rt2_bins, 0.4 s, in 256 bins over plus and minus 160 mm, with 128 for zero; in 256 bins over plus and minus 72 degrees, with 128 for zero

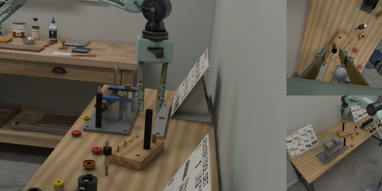R 836 -520 1060, 0 0 -100, -98 20 0, 44. Camera 386 -1909 1558, 28 91 -30, 96 -27 6

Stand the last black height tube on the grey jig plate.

0 128 128 101 128 128 128 191
